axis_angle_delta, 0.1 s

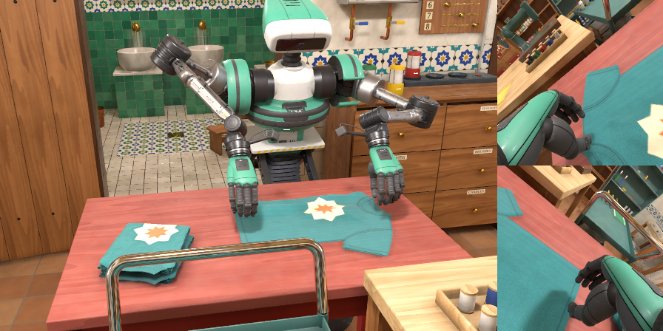R 584 -266 70, 1 0 -100, 100 -5 1, 35, tips 15 22 124, 21 72 125, 4 72 125, -12 73 122, -28 75 109. L 605 95 71, 0 0 -100, -100 5 0, 30, tips 15 -26 124, 21 -71 125, 4 -72 125, -12 -73 122, -28 -75 109. Base. Camera 1726 -507 644, -91 19 -36, 21 98 -1

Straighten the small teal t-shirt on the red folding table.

right position: 1.0 -0.2 -1.8; gripper: 3.6; thumb: 0.0 -0.1 0.0; index: 0.0 0.1 0.0; middle: 0.0 0.0 0.0; ring: 0.0 0.1 0.0; little: 0.0 -0.1 0.0
left position: 1.0 -0.1 -1.9; rotation: -0.66 -0.73 0.17 0.2; gripper: 3.7; thumb: -0.1 0.5 0.1; index: 0.0 -0.2 0.0; middle: 0.0 -0.1 0.0; ring: 0.0 0.0 0.0; little: 0.0 0.0 0.0
